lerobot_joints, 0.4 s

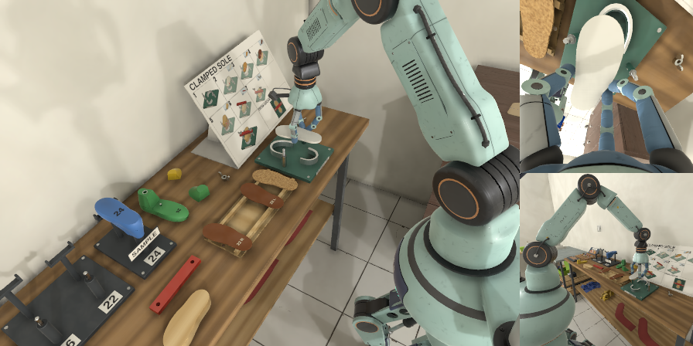R joints 48 31 99 9 45 58, 329 -384 116, 0 0 -100, -37 -93 0, 37, tips 0 -58 148, 9 7 146, -9 7 147. Torso joints 265. Base. Camera 221 534 801, 20 -70 -68, -98 -21 -7
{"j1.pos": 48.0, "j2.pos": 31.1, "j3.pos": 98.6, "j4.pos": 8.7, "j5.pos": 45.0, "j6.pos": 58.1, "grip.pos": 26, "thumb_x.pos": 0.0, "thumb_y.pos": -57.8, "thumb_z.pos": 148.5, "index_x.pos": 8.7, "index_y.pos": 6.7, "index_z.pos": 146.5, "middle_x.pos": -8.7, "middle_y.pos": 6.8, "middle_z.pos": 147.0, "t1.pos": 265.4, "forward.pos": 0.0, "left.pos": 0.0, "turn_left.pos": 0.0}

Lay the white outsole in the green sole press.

{"j1.pos": 48.5, "j2.pos": 31.4, "j3.pos": 98.1, "j4.pos": 8.8, "j5.pos": 45.2, "j6.pos": 60.1, "grip.pos": 16, "thumb_x.pos": 0.0, "thumb_y.pos": -52.2, "thumb_z.pos": 148.5, "index_x.pos": 9.0, "index_y.pos": 3.1, "index_z.pos": 145.8, "middle_x.pos": -8.8, "middle_y.pos": 3.0, "middle_z.pos": 145.7, "t1.pos": 265.4, "forward.pos": 0.0, "left.pos": 0.0, "turn_left.pos": 0.0}
